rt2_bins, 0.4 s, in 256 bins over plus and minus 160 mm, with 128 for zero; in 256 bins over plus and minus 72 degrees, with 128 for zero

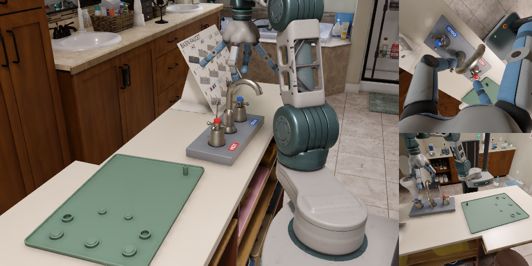R 370 -446 238, 0 0 -100, 9 100 0, 60, tips 0 -39 158, 124 0 138, 0 39 157, -124 0 139. Base. Camera 83 696 589, 31 -85 -43, -94 -34 -1

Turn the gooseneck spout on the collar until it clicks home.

0 106 161 145 128 128 128 161 128 128 128 128 128 128 128 128 128 128 128 128 128 128 128
